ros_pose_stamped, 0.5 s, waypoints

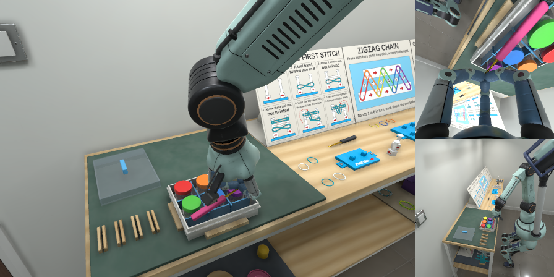R 286 116 95, 18 -33 -93, 98 15 13, 1, tips 0 -9 133, 7 6 133, -7 5 133. Base. Camera -40 334 440, 79 -35 -51, -41 -91 0
pose: {position: {x: 0.2857, y: 0.1160, z: 0.0951}, orientation: {x: 0.647, y: 0.738, z: -0.067, w: 0.179}}
gripper: {position: 0.0009}
thumb: {thumb_x: 0.0000, thumb_y: -0.0086, thumb_z: 0.1326}
index: {index_x: 0.0067, index_y: 0.0057, index_z: 0.1331}
middle: {middle_x: -0.0066, middle_y: 0.0045, middle_z: 0.1327}
base: {forward: 0.0000, left: 0.0000, turn_left: 0.000}

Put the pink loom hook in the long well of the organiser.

pose: {position: {x: 0.2853, y: 0.1164, z: 0.0633}, orientation: {x: 0.645, y: 0.741, z: -0.066, w: 0.177}}
gripper: {position: 0.0000}
thumb: {thumb_x: 0.0000, thumb_y: -0.0050, thumb_z: 0.1307}
index: {index_x: 0.0028, index_y: 0.0019, index_z: 0.1291}
middle: {middle_x: -0.0024, middle_y: 0.0018, middle_z: 0.1293}
base: {forward: -0.0001, left: 0.0001, turn_left: 0.000}
